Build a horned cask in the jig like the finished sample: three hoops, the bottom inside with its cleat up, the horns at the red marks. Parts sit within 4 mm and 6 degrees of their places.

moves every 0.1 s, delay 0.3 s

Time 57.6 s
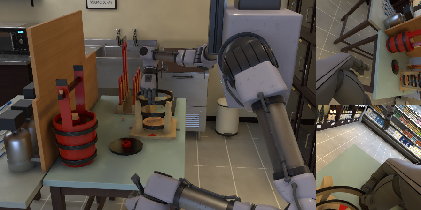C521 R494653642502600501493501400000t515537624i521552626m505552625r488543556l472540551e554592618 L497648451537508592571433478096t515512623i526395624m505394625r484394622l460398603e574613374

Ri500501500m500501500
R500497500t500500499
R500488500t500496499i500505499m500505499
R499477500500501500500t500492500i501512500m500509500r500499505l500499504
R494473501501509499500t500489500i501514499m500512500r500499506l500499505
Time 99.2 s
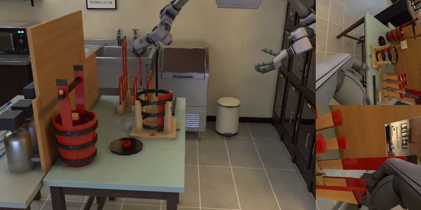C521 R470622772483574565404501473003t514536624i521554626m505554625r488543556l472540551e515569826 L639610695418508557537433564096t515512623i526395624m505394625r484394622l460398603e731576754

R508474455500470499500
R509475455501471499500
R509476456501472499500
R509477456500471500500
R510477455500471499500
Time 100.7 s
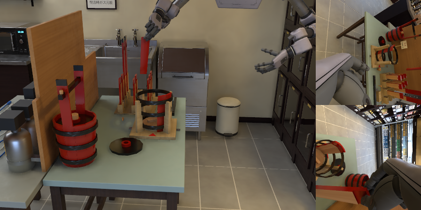C521 R486583696435574483535509407003t514536624i521554626m505554625r488543556l472540551e506575800 L639610695418508557537433564096t515512623i526395624m505394625r484394622l460398603e731576754

R531499460501470500500
R535505467500471501500
R538513476500471501500
R541522487500470501500
R537526497500472501500
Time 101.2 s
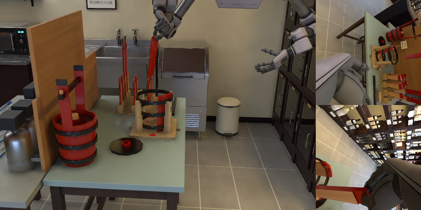C521 R500578671453574452579511440003t514535624i521554626m505553625r488543556l472540551e515585771 L639610695418508557537433564096t515512623i526395624m505394625r484394622l460398603e731576754

R529524504501478500500
R519517506501485500500
R509508504500493500500t507536481i498476487
hold
hold
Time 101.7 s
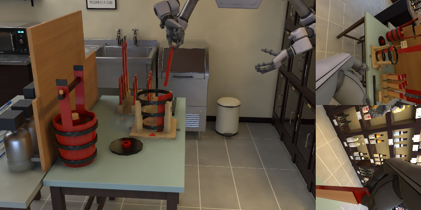C521 R521589664481573434598513487003t514535624i521554626m505553625r488543556l472540551e526590762 L639610695418508557537433564096t515512623i526395624m505394625r484394622l460398603e731576754

R499502501502499499500
R499504501503497498500
R498504501503497498500
R498507502503497499500m500484491
R498519501
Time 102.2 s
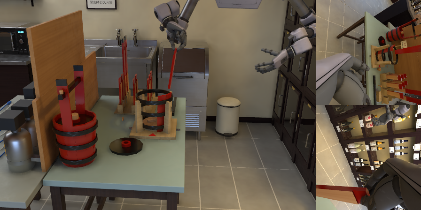C521 R524592666486574434599513494003t515535624i521553625m505553625r488543556l472540551e527590763 L639610695418508557537433564096t515512623i526395624m505394625r484394622l460398603e731576754

R497533500
R497544501500500499500
R496549501
R495553501
R495552501
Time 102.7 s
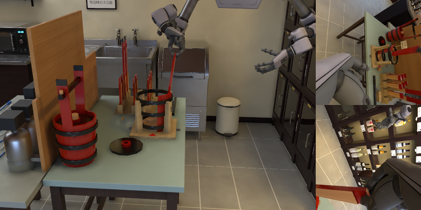C521 R523601666490576436599511498003t515535624i521553625m505553625r488543556l472540551e527590764 L639610695418508557537433564096t515512623i526395624m505394625r484394622l460398603e731576754

R496547501500500499500
R496540500
R497531500
R498522500
R498511500500500499500
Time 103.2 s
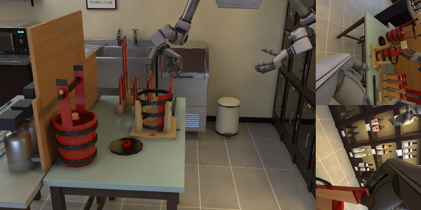C521 R520628666492577436600509498003t515535624i521553625m505553625r488543556l472540551e533593767 L639610695418508557537433564096t515512623i526395624m505394625r484394622l460398603e731576754

R499503500500500498500
R499501500500500498500
R500502500500500498500
R500504500
R499508500
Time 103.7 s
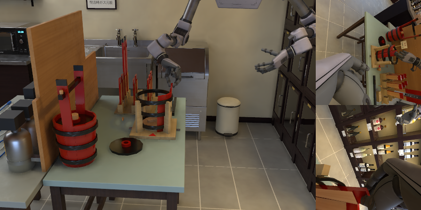C521 R519639666493577436600508499003t515535624i521553625m505553625r488543556l472540551e534594766 L639610695418508557537433564096t515512623i526395624m505394625r484394622l460398603e731576754

R499513499500500501500
R499516499500500502500
R499515499500500502500
R499512500
R499507500
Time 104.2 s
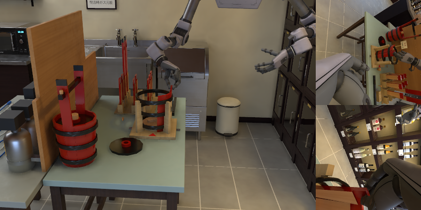C521 R519643666494577436600507499003t515535624i521553625m505553625r488543556l472540551e534593765 L639610695418508557537433564096t515512623i526395624m505394625r484394622l460398603e731576754

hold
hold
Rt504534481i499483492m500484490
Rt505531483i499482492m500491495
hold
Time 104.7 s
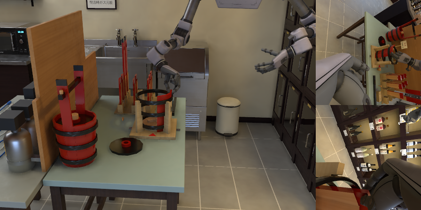C521 R518648666493577436600508499000t517539623i521549624m505551624r488543556l472540551e535594764 L639610695418508557537433564096t515512623i526395624m505394625r484394622l460398603e731576754

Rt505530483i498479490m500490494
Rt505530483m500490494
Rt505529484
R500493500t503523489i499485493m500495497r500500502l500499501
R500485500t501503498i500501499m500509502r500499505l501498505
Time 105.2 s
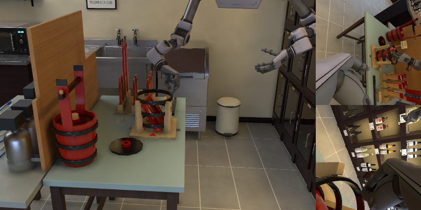C521 R518648666493577436600508499000t515545621i521551625m505544621r488543556l472540551e535594764 L639610695418508557537433564096t515512623i526395624m505394625r484394622l460398603e731576754

R500483500t499485501i501513500m500519504r500497509
R500485500t499482501i501515501r500498508l501497506
R500491500t498483502m500515503l500499505
R500497500t499492501i501506500r500500502
Rt500498501
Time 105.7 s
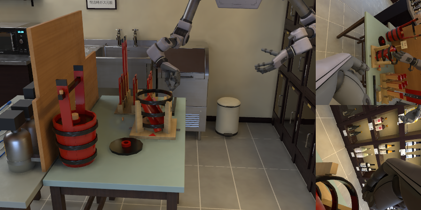C521 R519643666493577436600508499000t516543622i521555625m505551622r488541561l473538554e534594765 L639610695418508557537433564096t515512623i526395624m505394625r484394622l460398603e731576754

Ri500500499
hold
Ri500499500 B501501499
Rt501501501i500499500 B503504496
B506507493
B509509490
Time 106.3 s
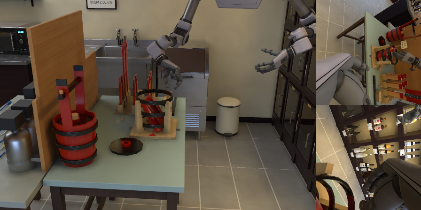C521 R519640666493577436600508499024t514527624i522567625m505566625r489540566l473538559e534594766 L639610695418508557537433564096t515512623i526395624m505394625r484394622l460398603e731576754

B511512487
B513515483
B516518480
B519520478
B522523475
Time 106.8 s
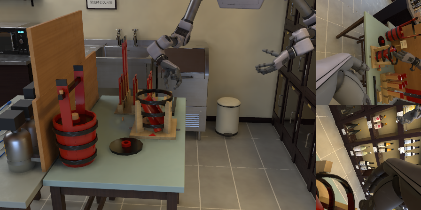C521 R518640664491577436600508496023t515528625i522566625m505566625r489540566l473538559e536594764 L639610690420508559539433563096t515512623i526395624m505394625r484394622l460398603e733576746

B524525472
B526528469
B529530466
B530532464
B533535461
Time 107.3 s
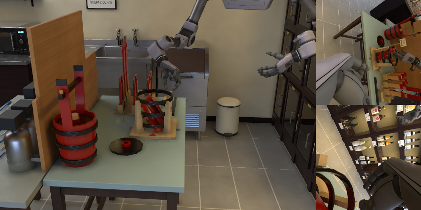C521 R516641660485576437599508487023t515528625i522566625m505566625r489540566l473538559e543594757 L639610675425508566545433559096t515512623i526395624m505394625r484394622l460398603e737576722

B535537459
B537538456
B538539455
B541542452
B543544450
